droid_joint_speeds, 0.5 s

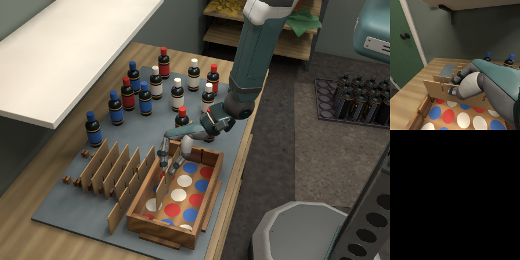R joints -51 81 92 -49 57, 415 501 962, -9 69 -72, 99 16 2, 0, tips 15 39 124, 22 52 126, 5 54 125. Torso joints 947. Base. Camera 47 1008 1690, 37 -63 -69, -84 -54 4

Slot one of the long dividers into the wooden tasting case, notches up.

[-0.02, 0.02, -0.13, 0.10, 0.00, 1.00, 0.000, 0.000, 0.000, 0.000, 0.000, 0.000, 0.000, 0.000, 0.000, 0.000, 0.000, 0.000, 0.000]
